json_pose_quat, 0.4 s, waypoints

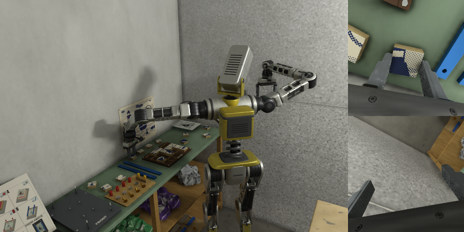R 313 -344 369, 0 0 -100, 0 100 0, 110. L 282 625 26, 0 0 -100, -84 55 0, 45. Base. Camera -1419 471 920, 93 -9 -35, -11 -99 -6
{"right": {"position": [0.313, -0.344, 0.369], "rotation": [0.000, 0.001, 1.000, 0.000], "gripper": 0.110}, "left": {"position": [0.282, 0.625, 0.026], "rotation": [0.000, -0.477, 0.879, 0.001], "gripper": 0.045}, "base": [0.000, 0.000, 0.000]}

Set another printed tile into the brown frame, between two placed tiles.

{"left": {"position": [0.282, 0.624, 0.034], "rotation": [0.001, -0.478, 0.878, 0.001], "gripper": 0.035}}
